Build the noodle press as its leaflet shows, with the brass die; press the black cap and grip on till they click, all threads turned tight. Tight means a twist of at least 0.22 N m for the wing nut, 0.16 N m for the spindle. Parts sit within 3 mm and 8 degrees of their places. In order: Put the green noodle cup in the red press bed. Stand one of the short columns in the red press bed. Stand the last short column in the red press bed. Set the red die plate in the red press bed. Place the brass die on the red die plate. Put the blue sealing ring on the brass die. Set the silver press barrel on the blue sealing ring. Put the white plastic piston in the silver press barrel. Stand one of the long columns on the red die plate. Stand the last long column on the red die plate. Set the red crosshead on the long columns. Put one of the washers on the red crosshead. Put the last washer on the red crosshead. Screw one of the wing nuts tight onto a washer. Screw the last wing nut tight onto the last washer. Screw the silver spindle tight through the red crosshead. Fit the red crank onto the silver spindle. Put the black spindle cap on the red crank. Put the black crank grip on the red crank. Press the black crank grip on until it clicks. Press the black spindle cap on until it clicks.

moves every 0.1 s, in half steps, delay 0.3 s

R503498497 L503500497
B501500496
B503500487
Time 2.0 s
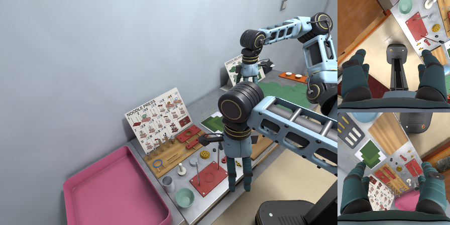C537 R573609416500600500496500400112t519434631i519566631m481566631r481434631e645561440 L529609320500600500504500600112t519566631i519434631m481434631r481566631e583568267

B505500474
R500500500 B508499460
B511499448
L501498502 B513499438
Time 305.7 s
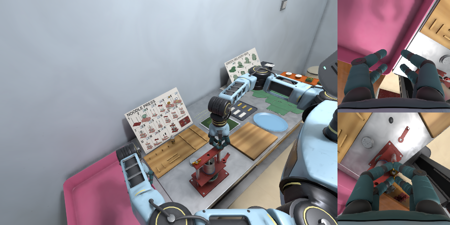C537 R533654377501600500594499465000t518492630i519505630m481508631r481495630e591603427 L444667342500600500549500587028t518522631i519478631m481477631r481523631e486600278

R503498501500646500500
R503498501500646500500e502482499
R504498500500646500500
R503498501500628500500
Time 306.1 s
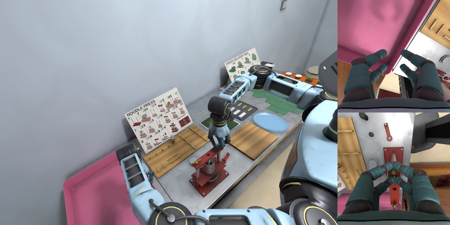C537 R533654377500600500538499407000t518492630i519505630m481508631r481495630e591601427 L444667342500600500549500587028t518522631i519478631m481477631r481523631e486600278

R503498501500596500500
R504498494500564500500e500458489
R504498494500546500500e508378462
R505498496500542500500e514324429
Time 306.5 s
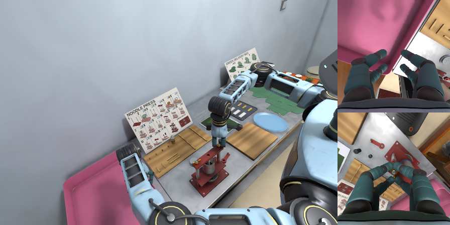C537 R533654377500600499460499408000t518492630i519505630m481508631r481495630e592599427 L444667342500600500549500587028t518522631i519478631m481477631r481523631e486600278

R504498498500544500500e516318402
R504498500500546500500t500527483i500462467m500460467r500537467e515352394
R503496501501538502500t500512494i500481489m500480489r500519489e508404414
R503496501501524502500t500499500i500501500m500501500r500499500
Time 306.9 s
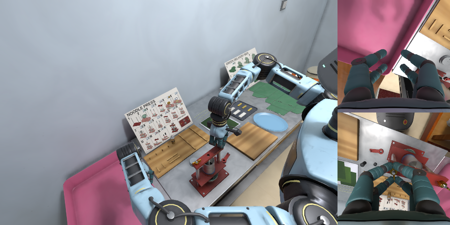C537 R533654377500600499436500423000t518492630i519505630m481508630r481495630e594576419 L444667343500600500549500587028t518522631i519478631m481477631r481523631e486600278

Rt500497500i500503500m500503500r500497500
Rt500496500i500505500m500504500r500496500
Rt500486500i500517500m500514500r500483500
Rt500484500i500518500m500516499r500483500
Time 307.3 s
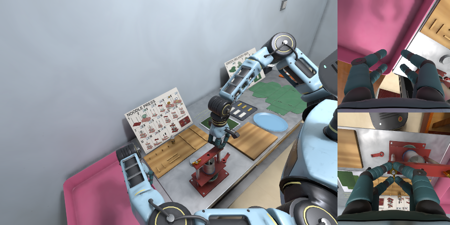C537 R533653377500600500422499438000t518490630i519506630m481510631r481493631e595564408 L444667342500600500549500587028t518522631i519478631m481477631r481523631e486600278

Rt500490500i500513500m500511500
Ri500506500r500494500
R503500501500484500500
R503500501500442500500
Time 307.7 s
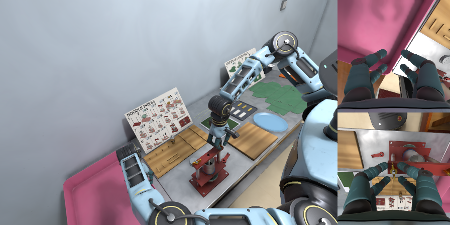C537 R533653377499600500421499438030t518476630i519521631m481523631r481479631e595563408 L444667342500600500549500587028t518522631i519478631m481477631r481523631e486600278

R503500501500400500500
R504500500500374500500
R504500500500364500500
R504500498500362500500e494536528
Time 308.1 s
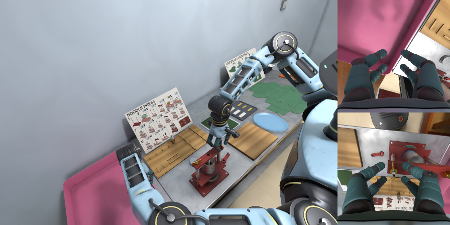C537 R533653377500600500433500426034t518475630i519524631m481525631r481475631e595565410 L444667342500600500549500587028t518522631i519478631m481477631r481523631e486600278

R502500499500360500500
R502500499500360500500
R503500501500360500500
R503500501500360500500
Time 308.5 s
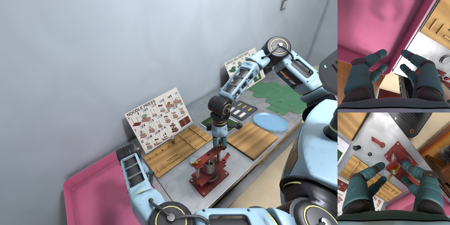C537 R534653377500600500504500400034t518475630i519524631m481525631r481475631e594571416 L444667342500600500549500587028t518522631i519478631m481477631r481523631e486600278

R503500501500360500500e494530518
R503500501500360500500
R504500500500362500500
R504500498498360501500
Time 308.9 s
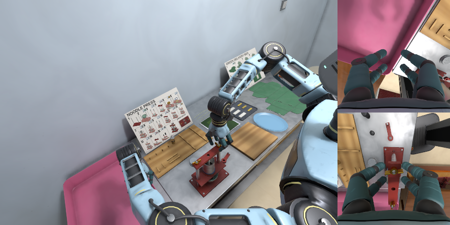C537 R533654377501600500576499434034t518475630i519524631m481525631r481475631e594577420 L444667342500600500549500587028t518522631i519478631m481477631r481523631e486600278

R504500498500360500500
R503498501500360500500
R503498501500376500500t500504500i500496500m500495500r500505500e497520508
R503498501500416500500
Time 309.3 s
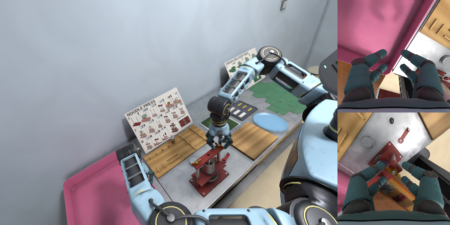C537 R533654377501600500600499509034t518475630i519524631m481525631r481475631e593582422 L444667342500600500549500587028t518522631i519478631m481477631r481523631e486600278

hold
R504500498500486500500t500504500i500496500m500495500r500505500
Rm500496500r500505500
Rt500503500i500496500m500496500
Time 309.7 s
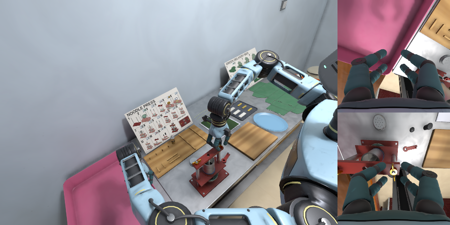C537 R533654377501600501574499567028t518478630i519521631m481521631r481479631e593585423 L444667342500600500549500587028t518522631i519478631m481477631r481523631e486600278

Rt500503500i500496500m500496500r500505500
Rt500503500m500496500r500505500
Rt500503500i500496500m500496500
Rt500503501m500496500r500505500
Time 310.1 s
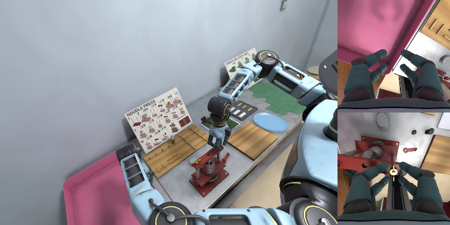C537 R533654377501600501572499570020t518482630i519518630m481517631r481484631e592585423 L444667342500600500549500587028t518522631i519478631m481477631r481523631e486600278

Rt500503501i500496501m500496500r500505500
Rt500504500m500496500r500505500
R503498501t500505500i500496500m500496500r500505500
Rt500505500i500495500m500496500r500499500
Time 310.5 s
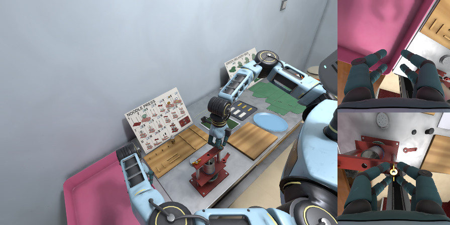C537 R533654377501600501572499570012t518485631i519514631m481512631r481489631e592585423 L444667342500600500549500587028t518522631i519478631m481477631r481523631e486600278

Rt500505500i500495500m500498500r500499500
R503500501499508503500t500505500i500495500m500501500
R503500501499542503500t500507497i500489495m500488495r500513494
R503500501500580500500t500520488i500471480m500469480r500532480
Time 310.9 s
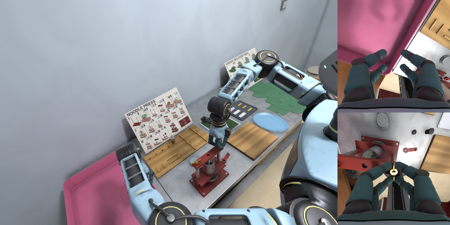C537 R533654377501600501572499570003t518491631i519509631m481509631r481491632e593585423 L444667342500600500549500587028t518522631i519478631m481477631r481523631e486600278

R503500501500608500500t500530477i500458462m500457462r500543463
R503498501500618500500t500532475i500457458m500456457r500544459e499476487
R504498500500620500500
R504498500500618500500t501530477r500542460
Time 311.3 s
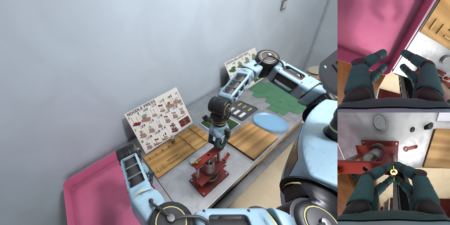C537 R533654377501600500588499548000t518493631i519507631m481507631r481494630e593584423 L444667342500600500549500587028t518522631i519478631m481477631r481523631e486600278

R504498500502606499500m500456458
R503498501502590499500
R503498501502578499500
R503498501501568502500
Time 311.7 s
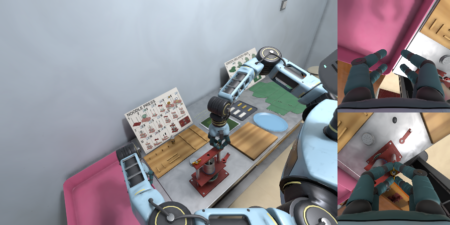C537 R533654377501600499598499482000t518493630i519506630m481507630r481494630e593580421 L444667342500600500549500587028t518522631i519478631m481477631r481523631e486600278

R503498501501548502500
hold
hold
hold
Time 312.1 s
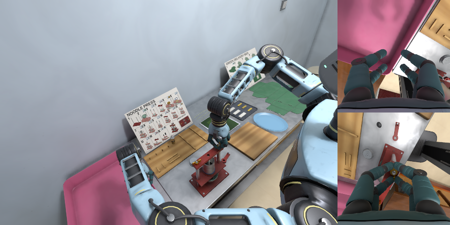C537 R533654377500600499581499441000t519493630i519506630m481507631r481494630e594577420 L444667342500600500549500587028t518522631i519478631m481477631r481523631e486600278

hold
R503498501502518499500
R503498501502536499500
R503498501500550500500t500531477i500459460e499484487
R503498501500554500500i500460462m500455457r500540462
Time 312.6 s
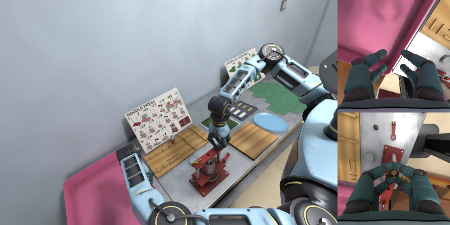C537 R533654377500600499577499436000t519493630i519506630m481507631r481495630e594577420 L444667342500600500549500587028t518522631i519478631m481477631r481523631e486600278

R502498499500542500500i500462463m500453456r500538464
R502498499t502535476i500464465r500536466
Ri500465467m500450455r500535468
hold
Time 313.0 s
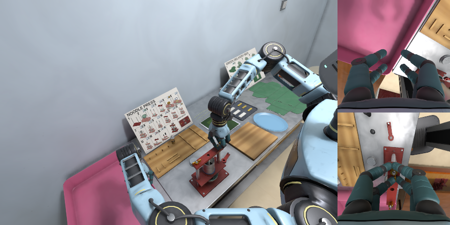C537 R534654377500600499559499419000t517489631i519502629m481512632r481499629e594575418 L445667342500600500549500587028t518522631i519478631m481477631r481523631e486600278

hold
R502498499500466500500
R502498499500422500500
R502498499502386499500
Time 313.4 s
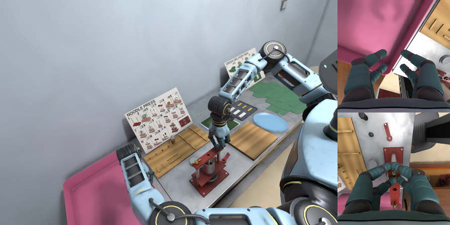C537 R534654377500600499556499417000t517488631i519501629m481513632r481500629e594575418 L445667342500600500549500587028t518522631i519478631m481477631r481523631e486600278

R502498499502372499500t501534475i500461463m500453453r500539463
R503498501500368500500t500531477i500458460m500455455r500541460
R503498501500366500500e496526512
R503498501501366502500
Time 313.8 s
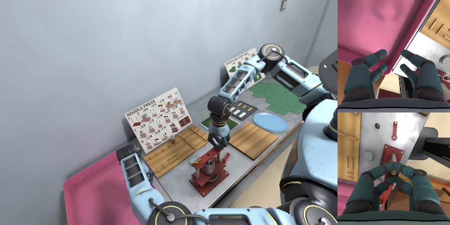C537 R533654377501600500591499458000t519493630i519506630m481507631r481494631e593579420 L444667342500600500549500587028t518522631i519478631m481477631r481523631e486600278

R504498500501380502500
R504498500501452502500
R504498500500536500500
R503498501500600500500
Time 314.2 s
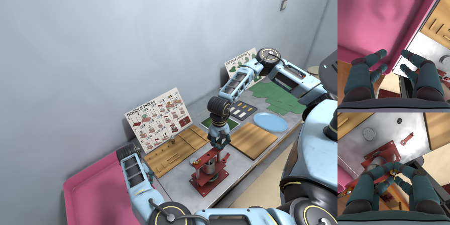C537 R533654377501600500595499532000t518493630i519506630m481507631r481495631e593583423 L444667342500600500549500587028t518522631i519478631m481477631r481523631e486600278

R503498501500626500500e500472485
R503498501500634500500
R504498500502636499500
R503498501502636499500
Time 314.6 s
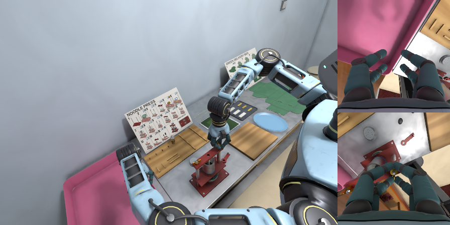C537 R533654377501600499600499498000t518493630i519506630m481508631r481495630e593582422 L444667342500600500549500587028t518522631i519478631m481477631r481523631e486600278

R502498499502630499500
R503498501501594502500
Ri500461463r500539464
R502498499500522500500i500465467r500535468
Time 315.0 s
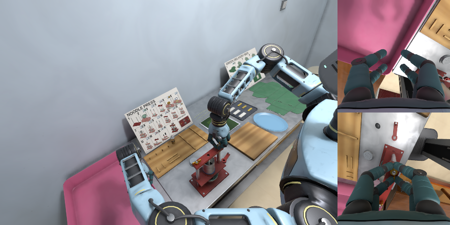C537 R533654377501600499571499429000t518491630i519504630m481509631r481496630e594576419 L444667342500600500549500587028t518522631i519478631m481477631r481523631e486600278

hold
Rt503536475i500466469m500450453r500534470
hold
Rt502520490i500480487m500468482r500519487
